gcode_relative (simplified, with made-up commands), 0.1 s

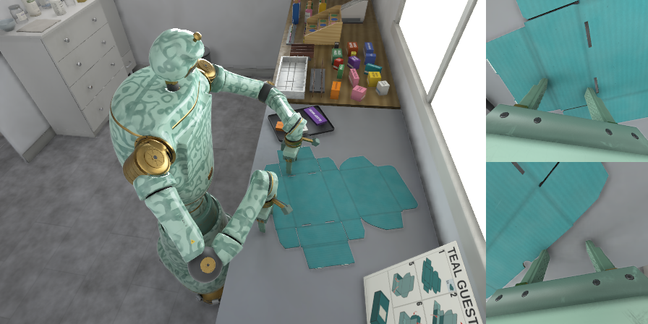R 403 -150 14, 2 2 -100, -19 -98 -3, 69. L 464 135 15, 0 0 -100, -19 -98 0, 71. Base. Camera 509 -737 927, -20 67 -72, 98 21 -7

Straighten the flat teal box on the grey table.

T1 G91 G1 X-13.1 Y6.8 Z-0.1 A-0.1 B0.2 C-3.2 S69.0
T2 G91 G1 X2.0 Y3.1 Z0.0 A0.0 B0.0 C-3.0 S71.0
